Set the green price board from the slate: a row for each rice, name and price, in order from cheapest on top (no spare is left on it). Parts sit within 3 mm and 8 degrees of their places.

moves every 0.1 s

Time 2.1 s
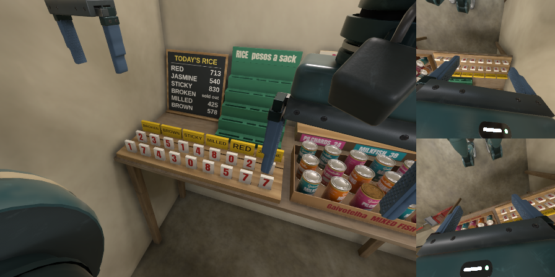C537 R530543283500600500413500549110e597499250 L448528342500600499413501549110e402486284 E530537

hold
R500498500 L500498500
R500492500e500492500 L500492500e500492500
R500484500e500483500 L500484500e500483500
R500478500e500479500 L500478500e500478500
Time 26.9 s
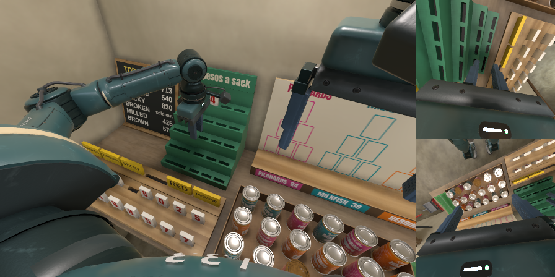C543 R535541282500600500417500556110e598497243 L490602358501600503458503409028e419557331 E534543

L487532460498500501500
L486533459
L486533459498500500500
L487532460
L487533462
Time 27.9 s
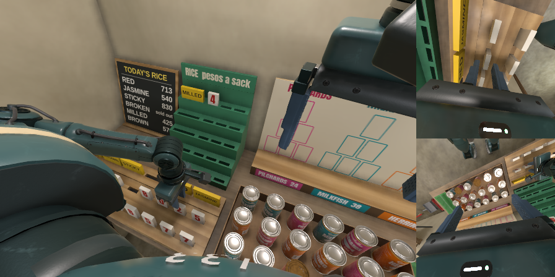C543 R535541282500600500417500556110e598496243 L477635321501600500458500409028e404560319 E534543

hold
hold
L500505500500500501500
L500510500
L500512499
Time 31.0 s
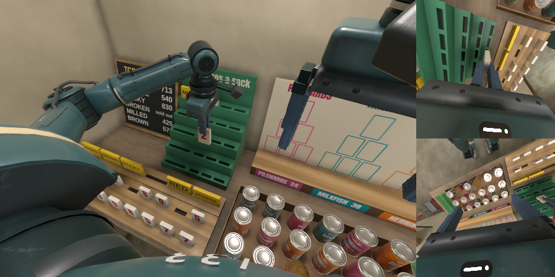C543 R535541282500600500417500556110e598496243 L497595358500600501458501409011e427558334 E534543

L521475539502500499500e530483514
L521474539e531479513
L521475540e535482511
L521480540e540484509
L521488541e541485506
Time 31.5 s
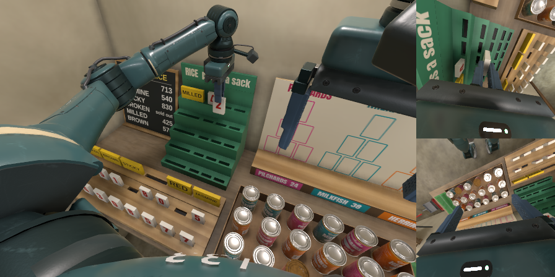C543 R535541282500600500417500556110e598497243 L510581383501600502458503409011e447548341 E534543

L520500540e540488502
L516507533e535491500
L510508522
L505507512
hold
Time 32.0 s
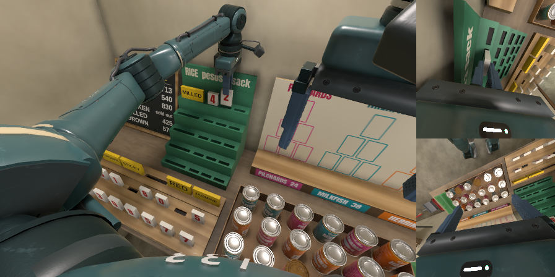C543 R535541282500600500417500556110e598496243 L516583396501600503458503409011e463543341 E534543

hold
hold
hold
L500503500
L501506501501501499500
L501508501
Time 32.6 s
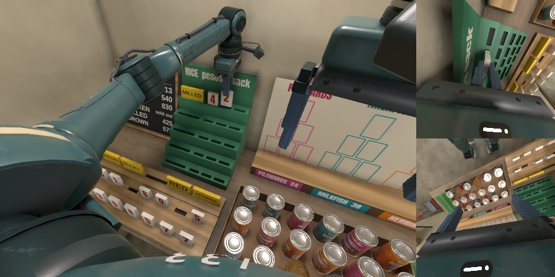C543 R535541282500600500417500556110e598496243 L516585396502600504458504410011e463544341 E534543

L500509500500500500500
L500509500
L500510500
L500506500
hold
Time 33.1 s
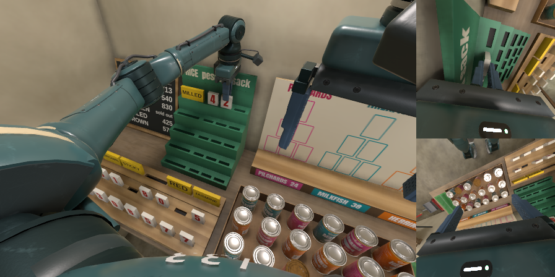C543 R535541282500600500417500556110e598496243 L516589396501600504458504410011e463547341 E534543

hold
L500500500500500500511
hold
hold
hold
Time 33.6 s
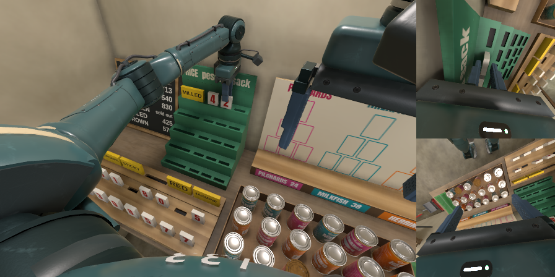C543 R535541282500600500417500556110e598496243 L516589396502600504458504410022e463547341 E534543

L500498500
L500492500
L499485497500500500506
L496477487
L493474476
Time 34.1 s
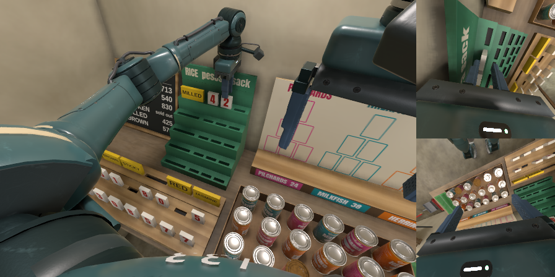C543 R535541282500600500417500556110e598496243 L515583393501600504458504410028e460545341 E534543

L489488464
L486507456500500500500e459510498
L486522454e457510495
L487530455498500500500e464513493
L488533457e471515492
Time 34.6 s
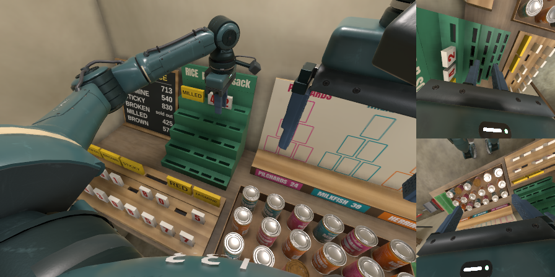C543 R535541282500600500417500556110e598497243 L509587371502600504458505410028e440550340 E534543

L488534458498500501500e474515491
L488533459498500501500e477513491
L488533459498500501500e479511491
L488533458498500501500
L489532459498500500500
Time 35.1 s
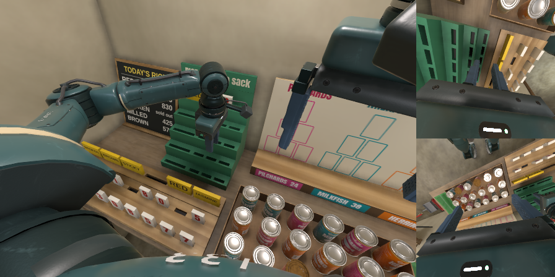C543 R535541282500600500417500556110e598496243 L502605347500600502458502409028e428557335 E534543

L488533458498500500500
L488532459498500501500
L489532460
L489533461
L489534464
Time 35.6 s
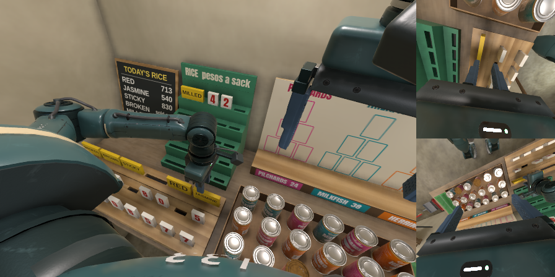C543 R535541282500600500417500556110e598496243 L495623324500600499458499409028e420564329 E534543

L490532469
L493526478
L496517489
L498509496
hold
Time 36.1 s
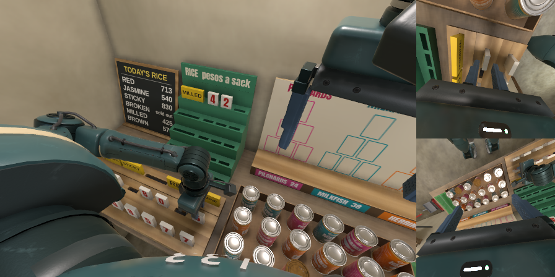C543 R535541282500600500417500556110e598496243 L492635314500600499458499409028e418569326 E534543

L500500500
hold
L500500500
L500505500
L500510500
L500511500
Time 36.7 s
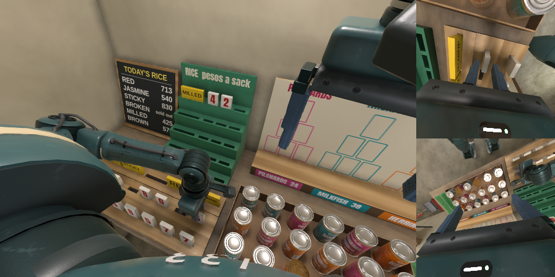C543 R535541282500600500417500556110e598496243 L492638314500600499458499409028e418570326 E534543

L500510500
L500507500
hold
hold
L500500500500500500479
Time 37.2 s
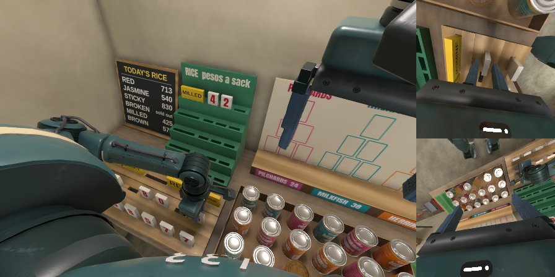C543 R535541282500600500417500556110e598496243 L492640314500600499458499409028e419571325 E534543

hold
hold
hold
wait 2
L500498500
L500494500
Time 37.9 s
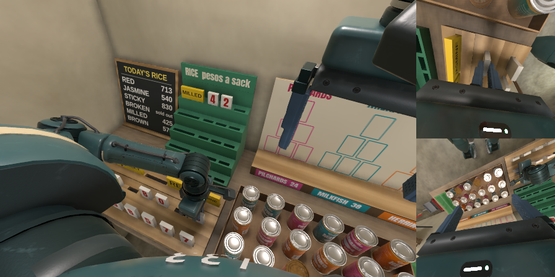C543 R535541282500600500417500556110e598496243 L492640314500600499458499409011e419571325 E534543

L500488500
L500480500
L501473502
L503464507
L506457513
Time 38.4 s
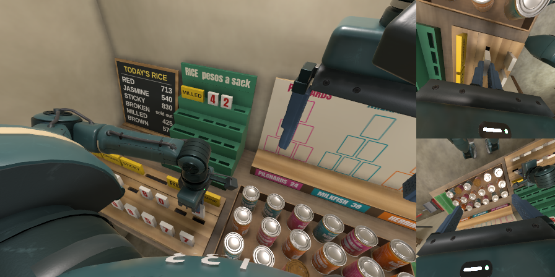C543 R535541282500600500417500556110e598496243 L492627315500600499458499409011e418566327 E534543

L510458521
L514462529500500500500
L517467535
L518472538501500499500
L519474540502500499500e519490511
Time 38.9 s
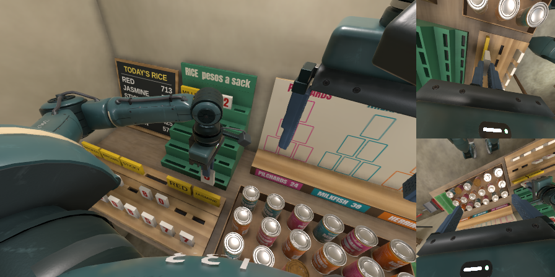C543 R535541282500600500417500556110e598496243 L500607332500600499458500409011e425561333 E534543

L519475540
L520474540502500500500
L519475540
L519475540502500499500
L519475540
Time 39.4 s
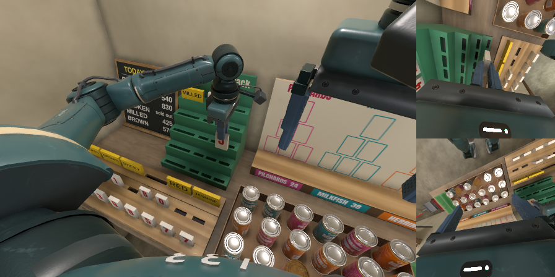C543 R535541282500600500417500556110e598497243 L510595352501600502458502409011e439556338 E534543

L519474540502500499500
L519476539
L519478541
L519482542
L519493541e537482501
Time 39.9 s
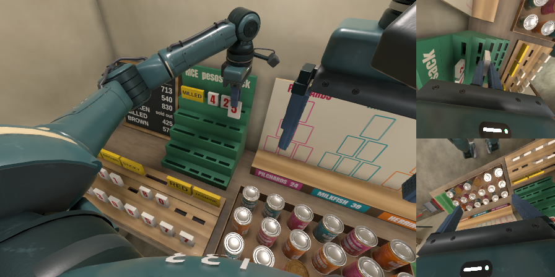C543 R535541282500600500417500556110e598497243 L522581377501600503458503409011e457547341 E534543

L518504538e535485498
L513508528
L508508517
L503505508
hold
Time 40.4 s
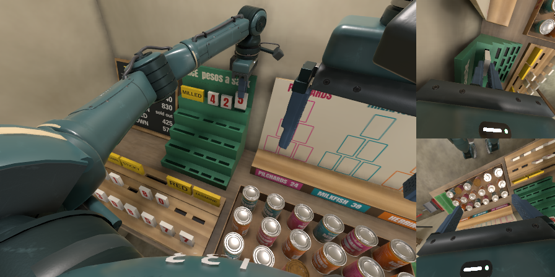C543 R535541282500600500417500556110e598496243 L528583390501600504458504409011e471542340 E534543

hold
hold
L500504500
L500507500
L500508500
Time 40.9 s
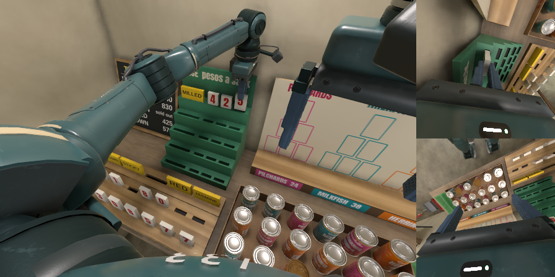C543 R535541282500600500417500556110e598496243 L528585390501600504458504410011e470543340 E534543

L500508500
L500509500
L500510500
L500506500
hold
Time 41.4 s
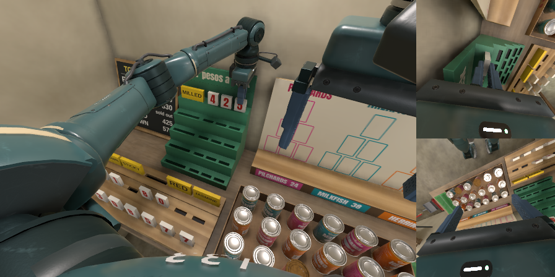C543 R535541282500600500417500556110e598496243 L528589390501600504458504410011e470546340 E534543

hold
L500500500500499500511
hold
hold
hold
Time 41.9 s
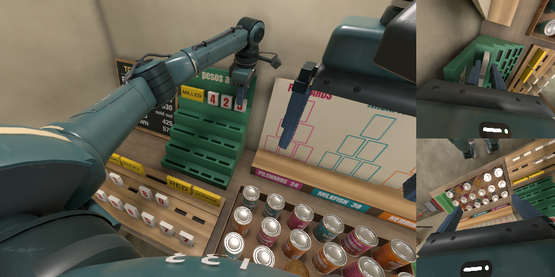C543 R535541282500600500417500556110e598496243 L528589390501600504458504409022e470546340 E534543

L500496500
L500489499
L497481494500500500506
L492474484
L487480474
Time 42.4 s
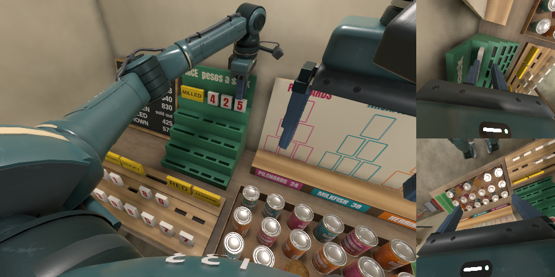C543 R535541282500600500417500556110e598496243 L526580385502600505458505409028e467544341 E534543

L482498464
L480517460e459517500
L481529463498500500500
L482536465
L483538465498500501500
